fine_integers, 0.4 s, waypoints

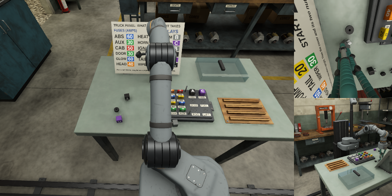R 616 145 40, 0 0 -100, -78 -63 0, 12. Base. Head 2 54. Camera 13 171 645, 59 2 -81, 3 -100 0
61564,14515,3980,28343,-13462,9,1235,0,0,0,303,9366

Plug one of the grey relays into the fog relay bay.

58674,14729,3781,28294,-13454,-84,1240,-2,9,0,281,9365
